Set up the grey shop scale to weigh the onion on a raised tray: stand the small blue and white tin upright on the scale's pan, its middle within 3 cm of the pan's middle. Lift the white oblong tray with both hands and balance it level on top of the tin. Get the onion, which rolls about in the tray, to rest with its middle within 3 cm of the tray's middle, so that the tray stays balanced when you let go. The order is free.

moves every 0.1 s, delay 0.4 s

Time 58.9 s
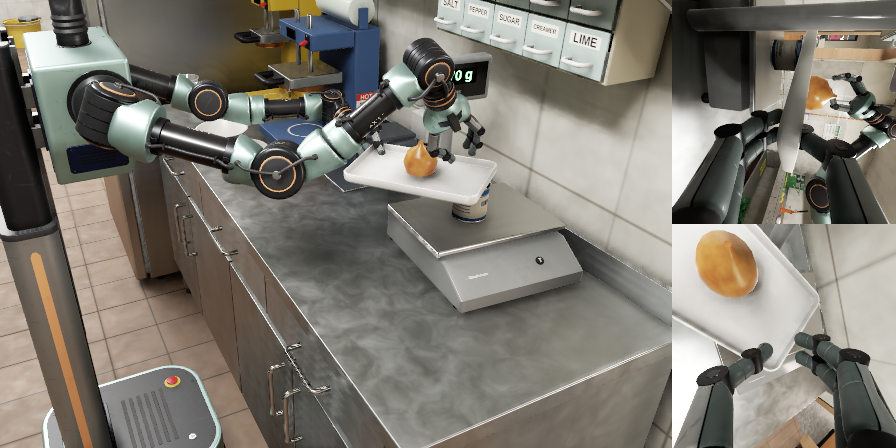C530 R556620535539584538581449529023t500479646i512520646m488520646e469620503 L522646587549521415510402482000t500507645i512493646m488492647e414626626

R475491512485474484500
R474493513485473483500
R474496514485473483500
R473498514484474484500
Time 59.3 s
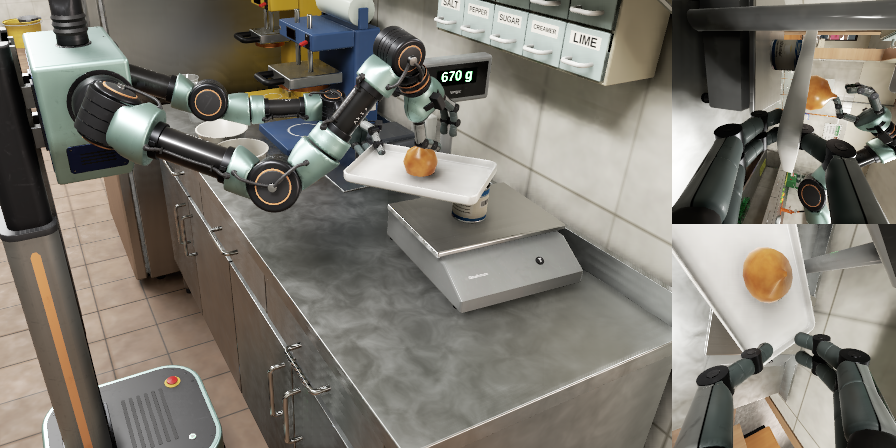C530 R547615539545581537549442566023t500479646i512520646m488520646e467626502 L522646587549521415510402482000t500507645i512493646m488492647e414626626

R473500515484474484500
R472503517484473484500
R472507518485473484500
R472509519485473485500
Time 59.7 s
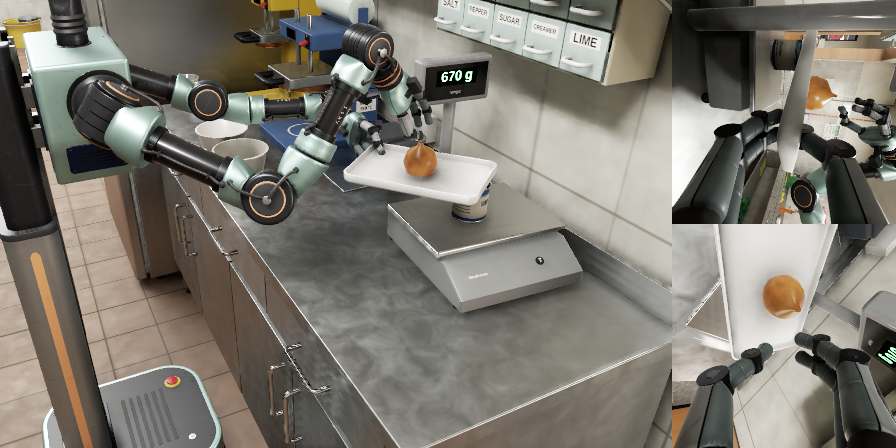C530 R536613545551577538504453588023t500479646i512520646m488520646e464632500 L522646587549521415510402482000t500507645i512493646m488492647e414626626

R472513520485472485500
R471517521485471485500
R470522523486471486500
R471524524488472487500
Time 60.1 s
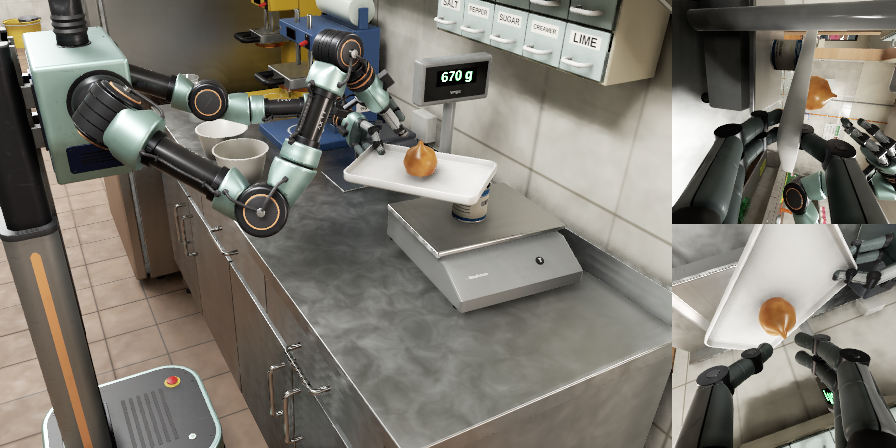C530 R525615552554574541461478590023t500479646i512520646m488520646e460639500 L522646587549521415510402482000t500507645i512493646m488492647e414626626

R473526523489474489500
R478525520491479492500
R486524513493487496500
R493523506495495500500
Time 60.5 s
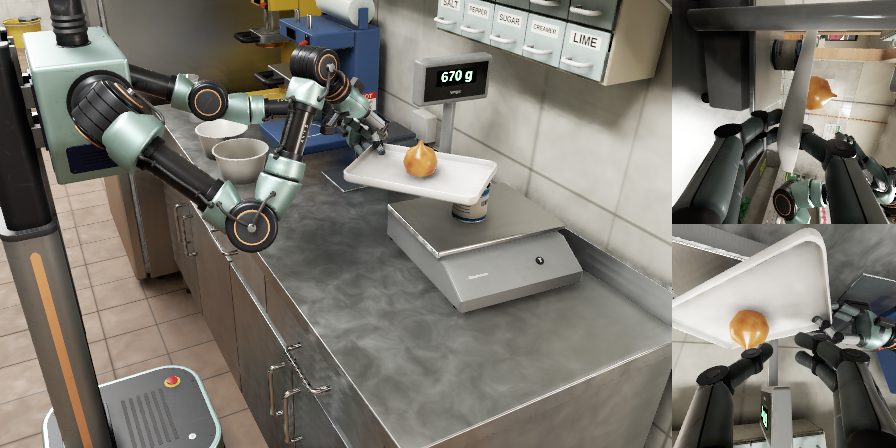C530 R514623561551572548426508567023t500479646i512520646m488520646e453649502 L522646587549521415510402482000t500507645i512493646m488492647e414626626

R497522502495500502500
R498519501495501503500
R498511501
hold
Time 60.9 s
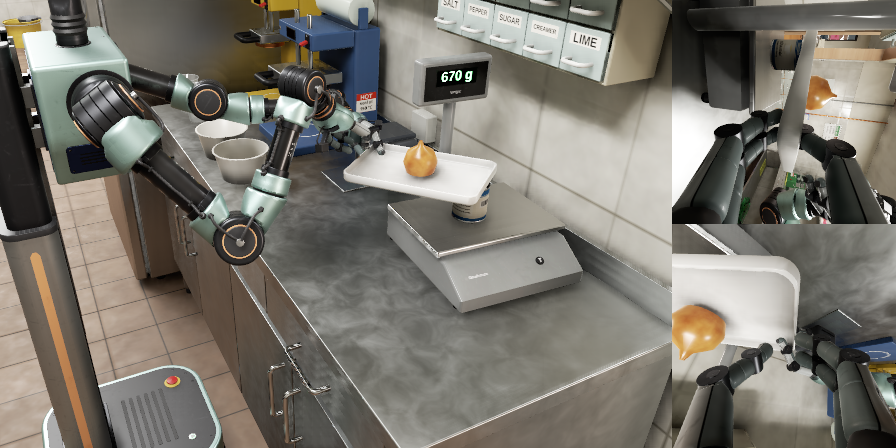C530 R506634568545573551413522545023t500479646i512520646m488520646e446657506 L522646587549521415510402482000t500507645i512493646m488492647e414625626

R499499499
R499499499499500500500
hold
hold
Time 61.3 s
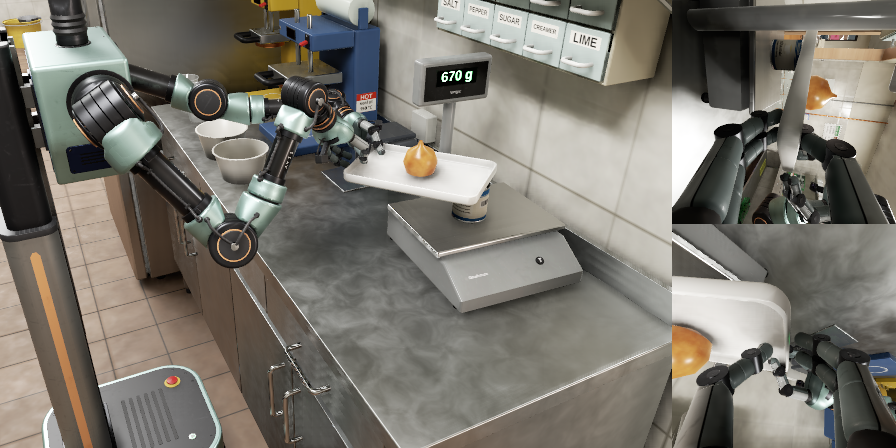C530 R506641568543577547413522544023t500479646i512520646m488520646e443659509 L522646588549521415510402482000t500507645i512493646m488492647e414626626

hold
hold
R498498501 Lt500477487m500523487
R498497501
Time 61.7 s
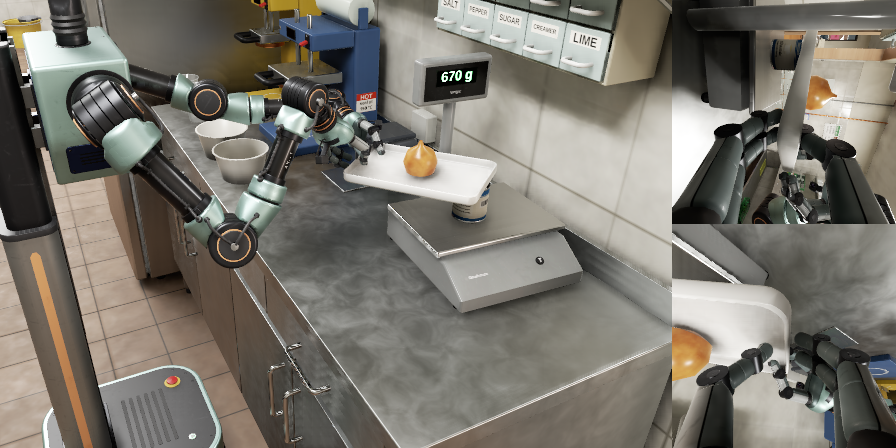C530 R506642568543577547413522544023t500479646i512520646m488520646e443659509 L522646587549521415510402482000t500507645i512493646m488492647e414626626

hold
hold
hold
R498500501501500498500
R498502501502500497500
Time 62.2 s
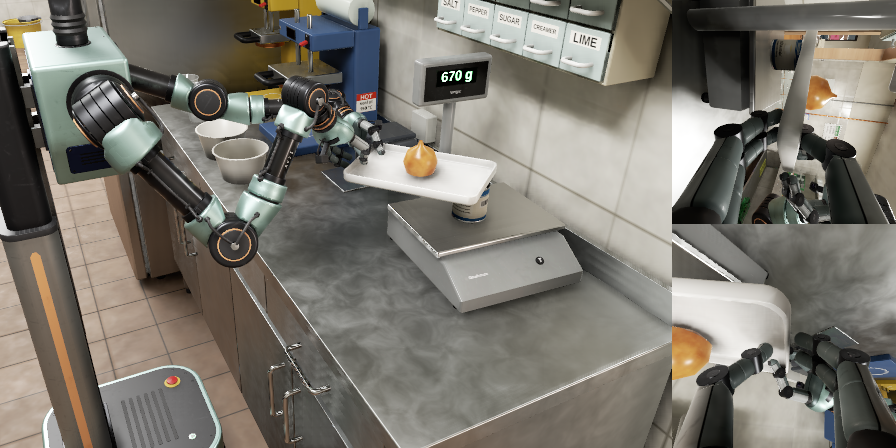C530 R506641568543577547413522544023t500479646i512520646m488520646e444659510 L522646587549521415510402482000t500507645i512493646m488492647e414626626

R497502501502500497500
R497501501502500497500
R498501501
hold
hold
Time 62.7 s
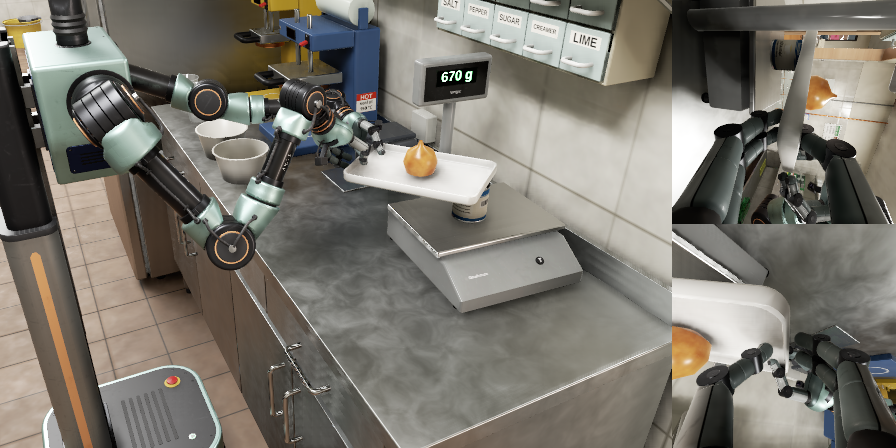C530 R506642568545575548414524544023t500479646i512520646m488520646e442660508 L522646587549521415510402482000t500507645i512493646m488492647e414626626

hold
Rt500505500i500496500m500496500
hold
Rt500505500i500496500m500496500
Rt500505500i500495500m500496500
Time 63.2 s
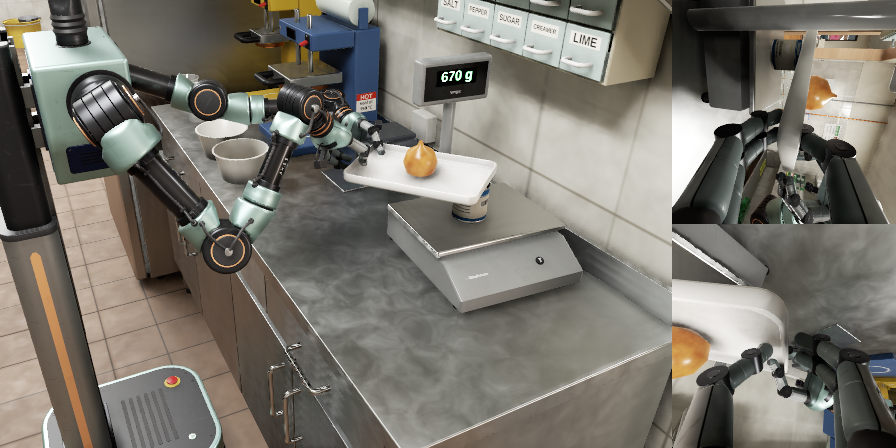C530 R506643569547574549414525545023t500479646i512520646m488520646e441661507 L522646587549521415510402482000t500507645i512493646m488492647e414626626

Rt500505500m500496500
Rt500505500i500495500m500496500
Rt500505500i500495500m500496500
Rt500505500i500495500m500496500
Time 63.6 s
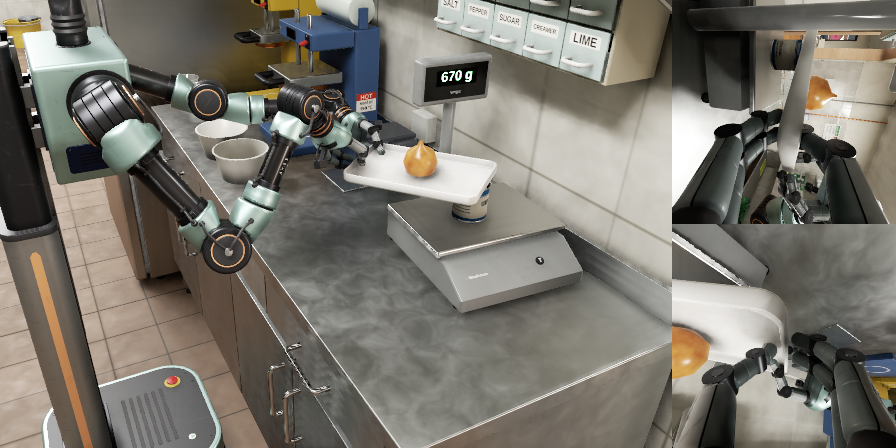C530 R506643569547574549414525545014t500485646i512515646m488516646e441661507 L522646587549521415510402482000t500507645i512493646m488492647e414626626

Rt500505500i500501500m500495500
Rt500500499i500501499m500495500
Rt500500499m500495500
Rt500503499i500498499m500499500
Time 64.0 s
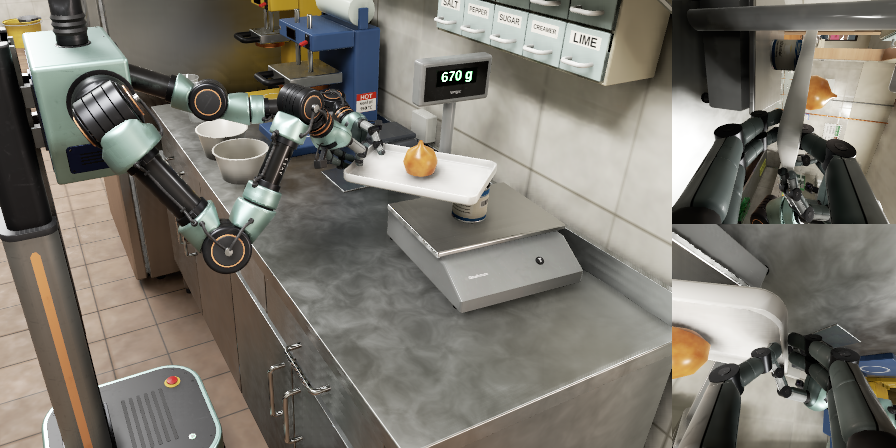C530 R506643569546574549414525545004t500490646i512511647m488511646e441661507 L522646587549521415510402482000t500507645i512493646m488492647e414626626

Rt500513495i500490497m500493497
Rt500522488i500483493m500486492
Rt500528483i500479490m500480489
Rt500526484
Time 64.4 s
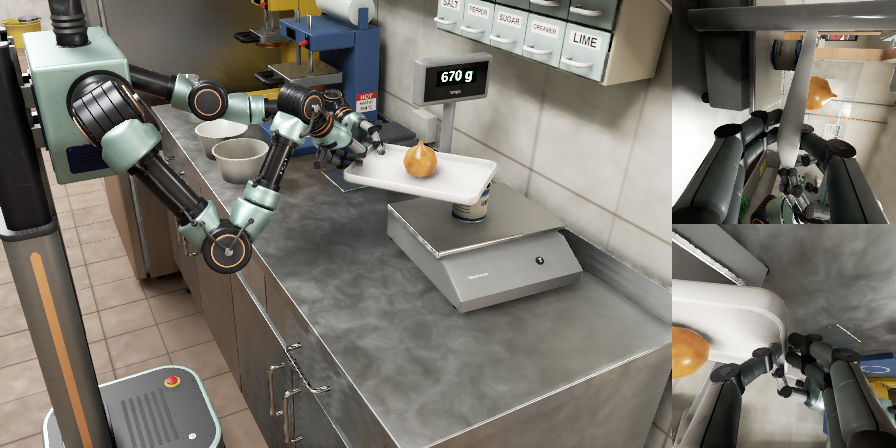C530 R506643569546574549414525545003t500490646i512512646m488508647e441661507 L522646587549521415510402482000t500507645i512493646m488492647e414625626

hold
hold
Lt500488494i500510495m500512494
Lt500501500i500501500m500501500
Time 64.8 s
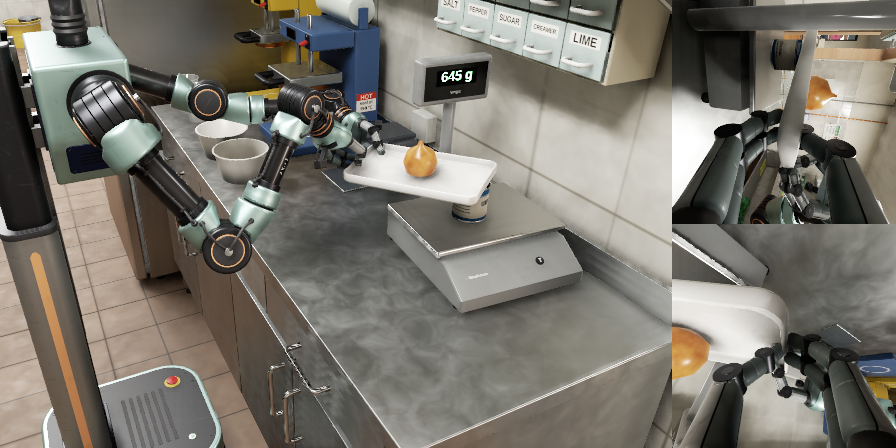C530 R506643569546574549414524545000t500493645i512510646m488507646e441661507 L522646587549521415510402482000t500507645i512493646m488492647e414626626

Lt500502500i500499500m500499500
Lt500502500i500497500m500498500
Lt500503500i500496500m500497500
Lt500508500i500492500m500492500
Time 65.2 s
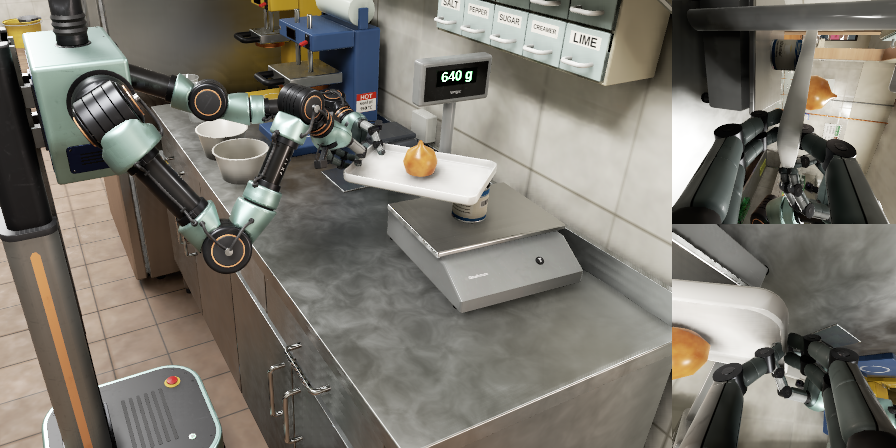C530 R506643569546574549414524545000t500493645i512510646m488507646e441661507 L522646588549521415510402482000t500508645i512492646m488491647e414626626

Lt500516500i500484500m500483499
Lt500521500i500479500m500478499
Lt500517500m500483500
Lm500491500
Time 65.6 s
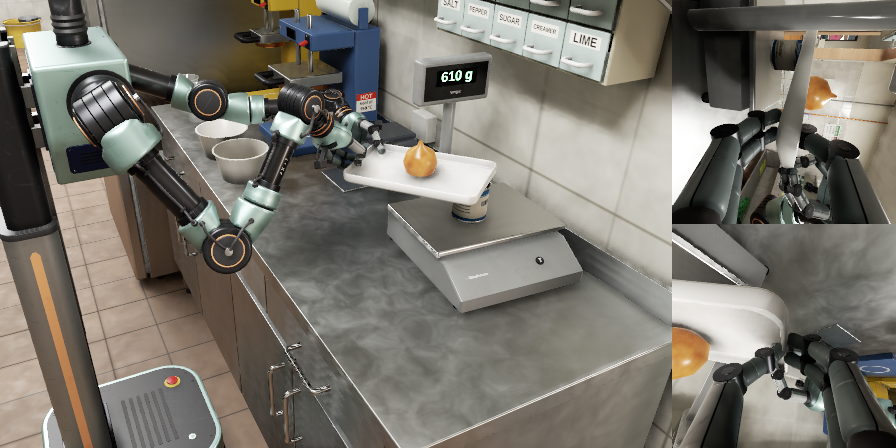C530 R506643569546574549414524545000t500493645i512510646m488507646e441661507 L522646587549521415510402482007t500513645i512488647m488487647e414625626

hold
hold
R501497499500499500500 L495498505
R506497496500498500500 L490496512
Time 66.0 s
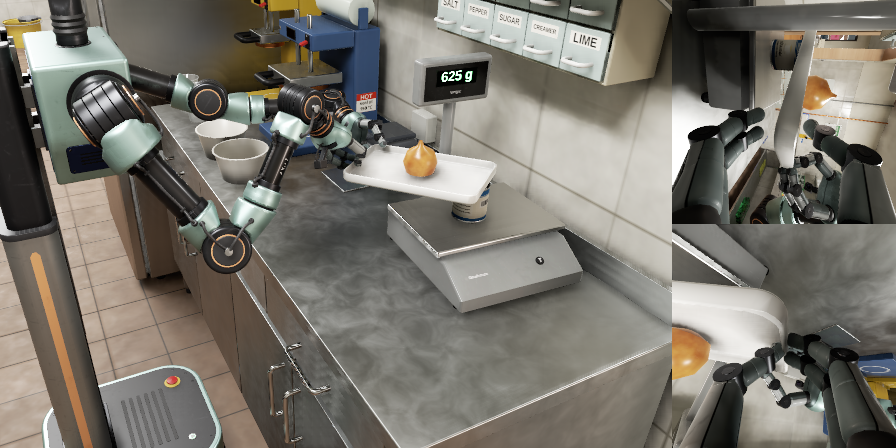C530 R506643569546574549414524545000t500493645i512510646m488507646e441661507 L522646587549521415510402482047t500533645i512469647m488468647e414625626

R512497492499498501500 L485494519
R516497489499497501500 L481492524
R519496488499496501500 L477492527
R519496488499496501500 L471493526
R520497487499496501500 L466494524
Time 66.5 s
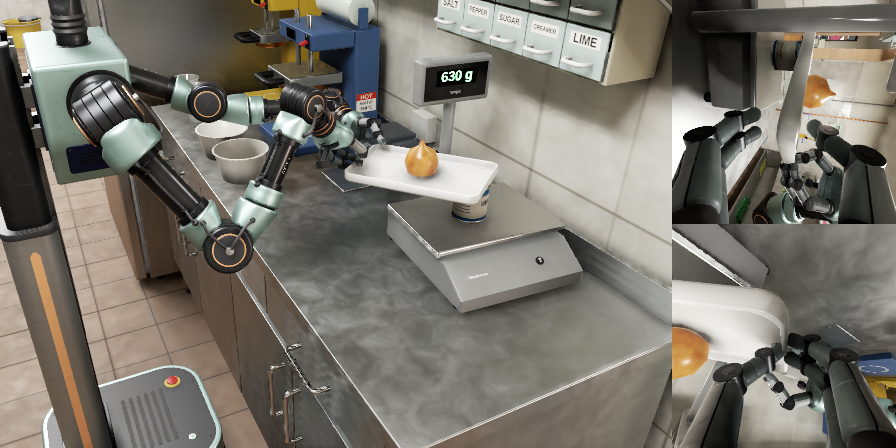C530 R508642568545574550413524543000t500493645i512510646m488507646e443659504 L520645591549521416510402482050t500534645i512467647m488467647e411631626

R519497487499496500500 L465495521
R520497487499497500500 L469496518
R520497487499497499500 L476496513
R520499488500496499500 L485497509
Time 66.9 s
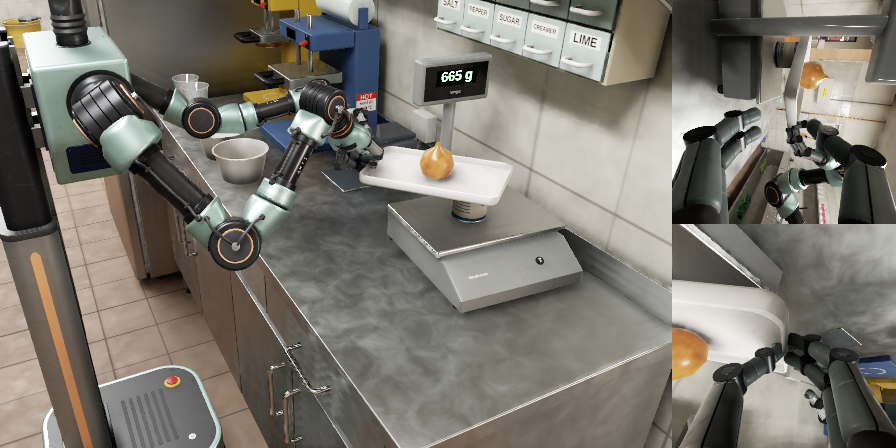C530 R516642563540576551410522538000t500493645i512510646m488507646e449652497 L510642602550521416510402481050t500534645i512467647m488467647e404643628

R519499488500496499500
R516499489
R513498491500498499500
R508499495 L498499500
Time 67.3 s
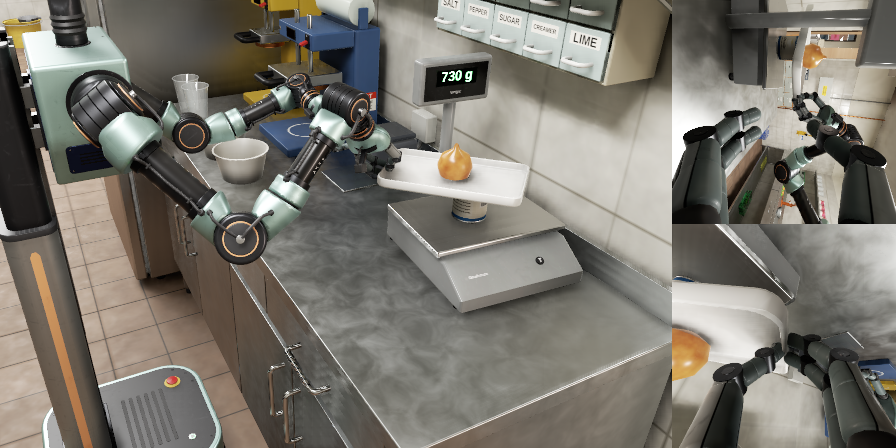C530 R525641557537577552408522533000t500493645i512510646m488507646e453647494 L499641608550521416510402482050t500534645i512467647m488467647e398650630

hold
R499499500
hold
hold
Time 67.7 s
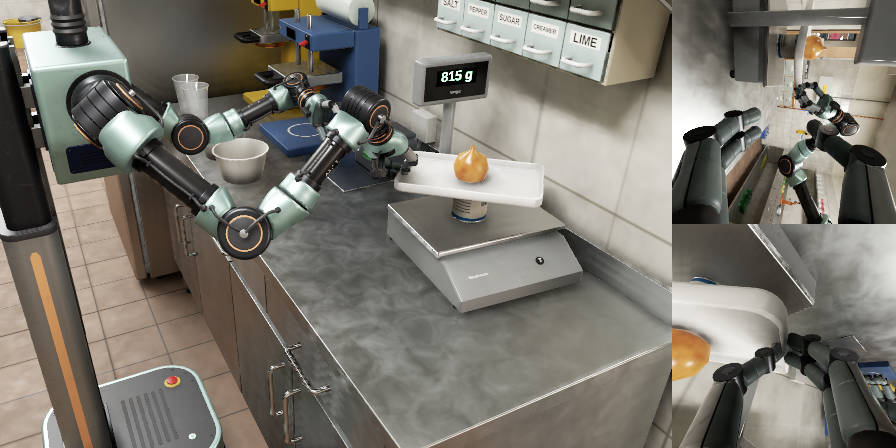C530 R532641553535577554407522529000t500493645i512510646m488507646e455644493 L498641609549521415510402482050t500534645i512467647m488467647e398650630

hold
hold
L498498501
hold
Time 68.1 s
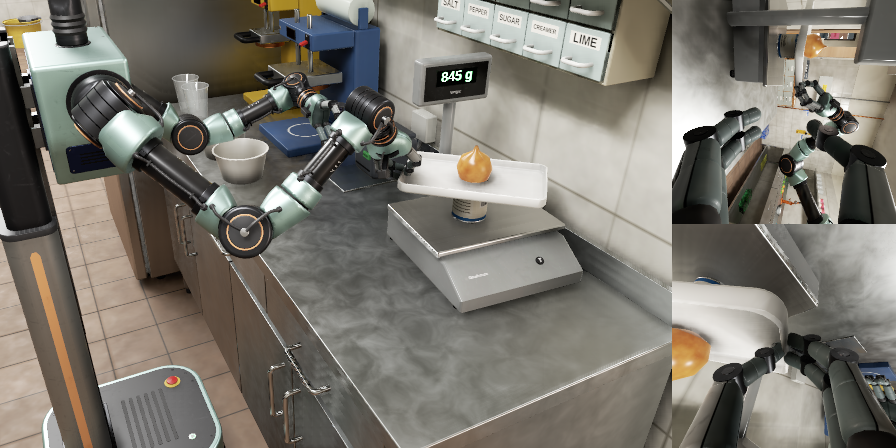C530 R532641553535577554407522529000t500493645i512510646m488507646e455644493 L498641609549521415510402482050t500534645i512467647m488467647e398651630

L498498501
hold
hold
R499499500500500501500t500519490i500484493m500485493
Rt500507497i500494498m500495498
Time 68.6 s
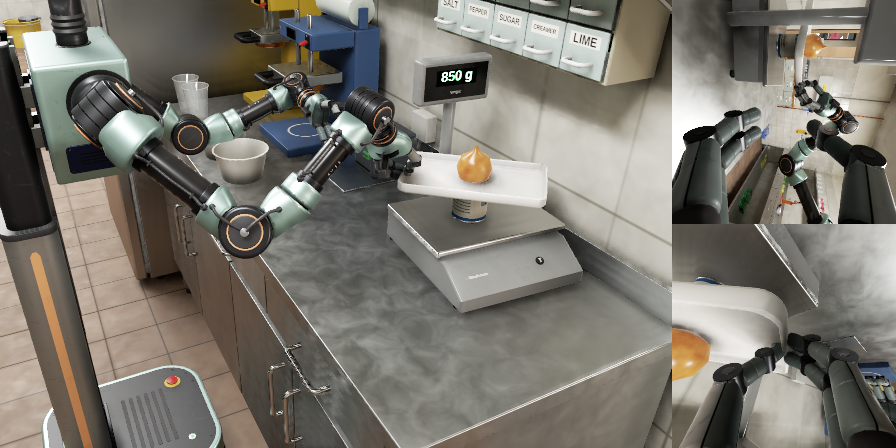C530 R532641553535577554407523529000t500493645i512510646m488507646e455644493 L498641609549521415510402482050t500534645i512467647m488467647e398651630

Rt500499500i500501500m500501500
Rt500498500i500502500m500502500
Rt500497500i500503500m500503500
Rt500496500i500504500m500504500
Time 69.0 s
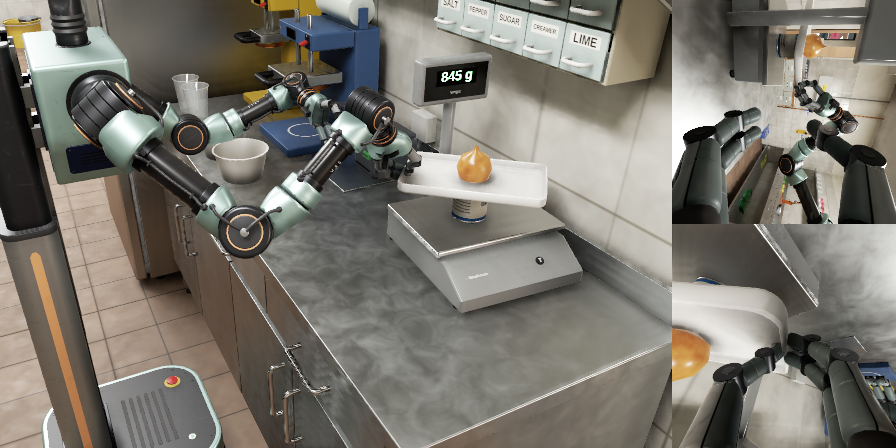C530 R532641553534577554407522529000t500493645i512510646m488507646e455644493 L498641609549521415510402482050t500534645i512467647m488467647e398651630

Rt500486499i500512500m500511500
Rt500488500i500510500
Rt500492500i500505500
hold
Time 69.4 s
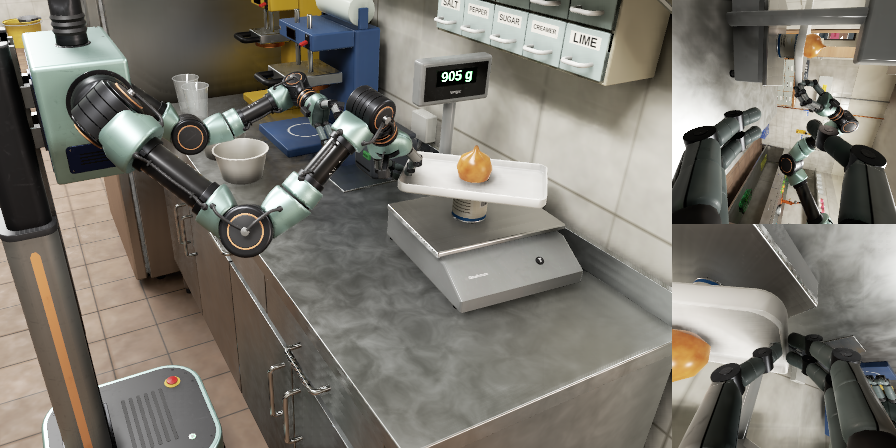C530 R532641553534577554407522529004t500490646i512513646m488510646e455644493 L498641609549521415510402482050t500534645i512467647m488467647e398651630

R498497500
R497488498
R493479496
R481475494
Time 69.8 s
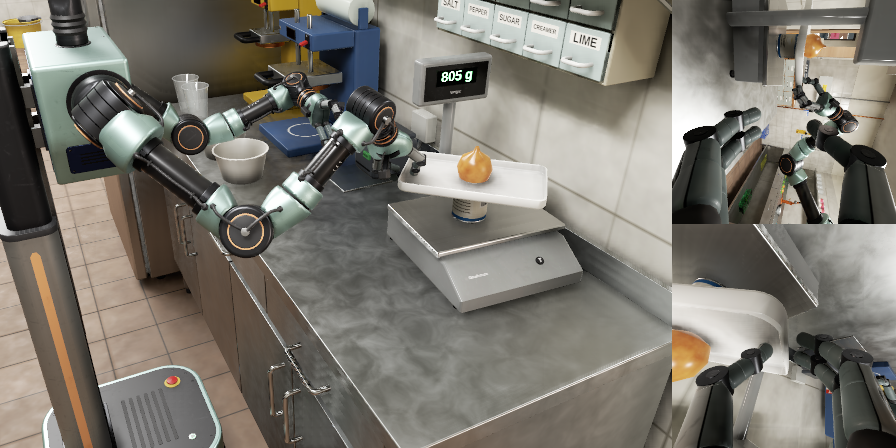C530 R532641553534577554407522529025t500478645i512522646m488520646e455644493 L498641609549521415510402482050t500534645i512467647m488467647e398651630

R468477494
R459480494
R458485494
R465489496500499500500
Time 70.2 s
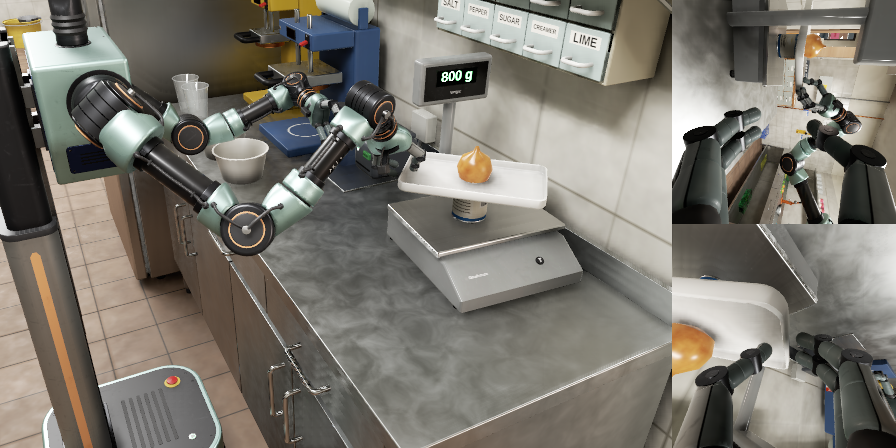C530 R531636552534577554407522529025t500478645i512521646m488520646e456641490 L498641609549521415510402482050t500534645i512467647m488467647e398651630

R475492498
R486495499
R494498500
hold
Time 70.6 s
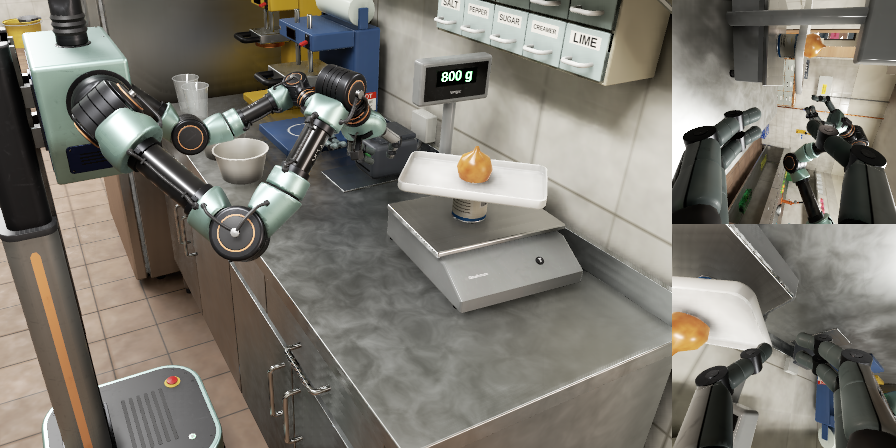C530 R515629549535577553407522529025t500478645i512521646m488520646e452638477 L498641609549521415510402482050t500534645i512467647m488467647e398651630

hold
hold
hold
hold
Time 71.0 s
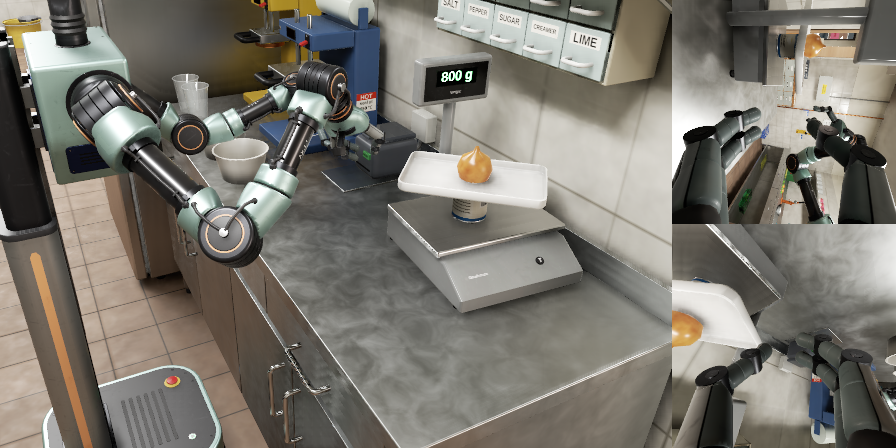C530 R510628549535577554407522528025t500478645i512521646m488520646e451637474 L498641609549521415510402482050t500534645i512467647m488467647e398651630

hold
hold
hold
hold
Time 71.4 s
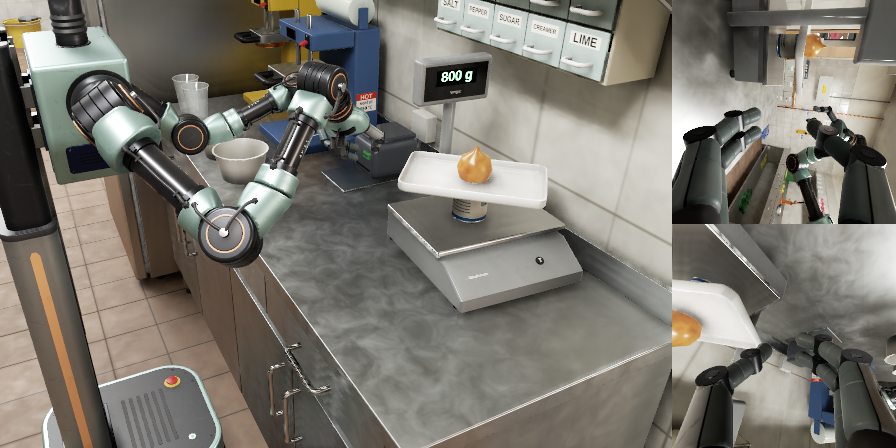C530 R510627549534577554407522528025t500478645i512521646m488520646e451637474 L498641609549521415510402482050t500534645i512467647m488467647e398651630

hold
hold
hold
hold
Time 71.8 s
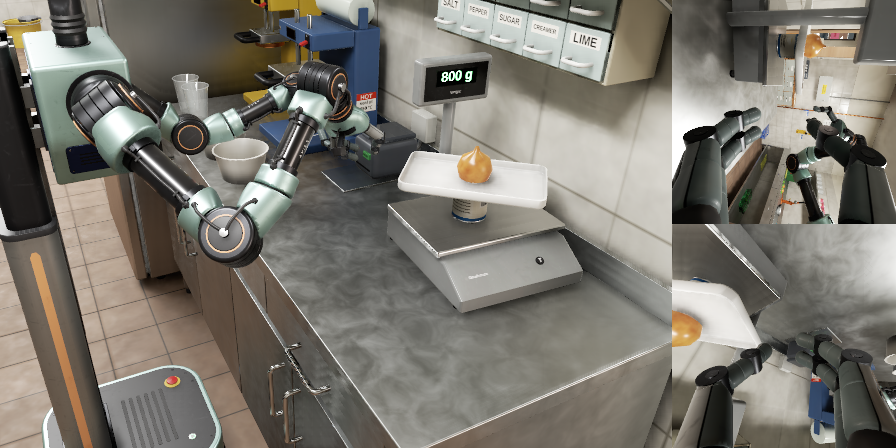C530 R510627549534577554407522528025t500478645i512521646m488520646e451637474 L498641609549521415510402482050t500534645i512467647m488467647e398651630

done
